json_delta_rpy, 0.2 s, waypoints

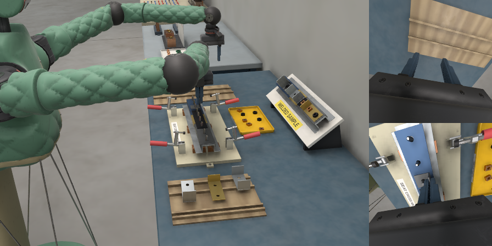R 737 142 103, 0 -1 -100, 100 0 0, 2. L 857 497 171, 1 0 -100, -100 0 -1, 52. Base. Camera 518 -1413 748, 9 90 -43, 99 -12 -4

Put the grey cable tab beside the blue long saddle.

{"right": {"position": {"x": 0.2, "y": -0.4, "z": -4.6}, "rotation": {"roll": 0.3, "pitch": -0.4, "yaw": 0.0}, "grip": 0.08}, "left": {"position": {"x": -0.1, "y": 0.1, "z": 0.1}, "rotation": {"roll": 0.1, "pitch": 0.0, "yaw": 0.0}}, "base": {"forward": 0.0, "left": -0.1, "turn_left": 0.0}}
